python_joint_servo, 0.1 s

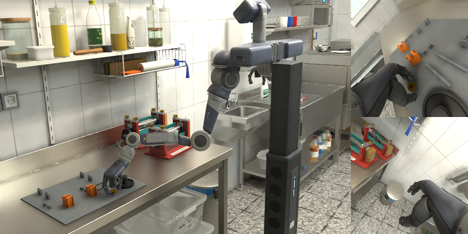R joints 99 52 -31 115 73 -115 -14, 282 -461 361, 0 0 -100, 100 1 0, 70, tips 15 4 124, 24 89 126, 6 89 125, -10 41 65, -22 39 59. L joints 66 30 -32 61 -12 -61 49, 400 629 30, -1 0 -100, -18 -98 0, 36, tips 15 -22 125, 24 -72 126, 6 -73 125, -10 -40 66, -21 -39 60. Torso joints 787. Base. Camera -821 1602 768, 63 -73 -26, -76 -65 -3
right.servo_j([1.726, 0.901, -0.548, 2.006, 1.276, -2.010, -0.247])
right.gripper.move(0.070)
right.move_thumb(0.015, 0.004, 0.124)
right.move_index(0.024, 0.089, 0.126)
right.move_middle(0.006, 0.089, 0.125)
right.move_ring(-0.010, 0.041, 0.065)
right.move_little(-0.022, 0.039, 0.059)
left.servo_j([1.151, 0.525, -0.558, 1.062, -0.204, -1.061, 0.854])
left.gripper.move(0.036)
left.move_thumb(0.015, -0.022, 0.125)
left.move_index(0.024, -0.072, 0.126)
left.move_middle(0.006, -0.073, 0.125)
left.move_ring(-0.010, -0.040, 0.066)
left.move_little(-0.021, -0.039, 0.060)
torso.move(0.787)
base.move(0.000, 0.000, 0.000)

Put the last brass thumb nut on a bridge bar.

right.move_little(-0.021, 0.039, 0.059)
left.servo_j([1.148, 0.524, -0.557, 1.047, -0.209, -1.045, 0.861])
left.move_thumb(0.015, -0.021, 0.125)
left.move_middle(0.006, -0.073, 0.126)
